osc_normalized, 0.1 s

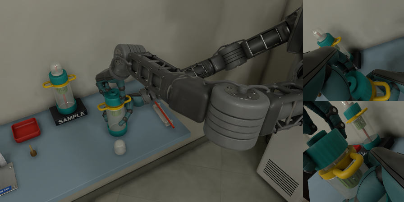R 630 313 70, 7 93 -35, 100 -7 1, 48, tips 15 12 124, 21 73 125, 4 77 125, -12 81 121. L 630 292 168, 0 -1 -100, -98 21 0, 55, tips 14 -7 124, 24 -76 125, 6 -77 125, -10 -43 55. Base. Camera 231 874 727, 31 -70 -65, -92 -40 0

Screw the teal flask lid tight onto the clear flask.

[0.000, 0.000, 0.000, 0.000, 0.000, 0.000, 0.31, 0.000, 0.000, 0.000, 0.000, 0.000, 0.000, 0.000, 0.000, 0.000, 0.000, 0.000, 0.000, 0.000, -0.003, 0.000, 0.001, 0.004, -0.226, 0.16, 0.000, 0.000, 0.000, 0.000, 0.000, 0.000, 0.000, 0.000, 0.000, 0.000, 0.000, 0.000, 0.000, 0.000, 0.000]
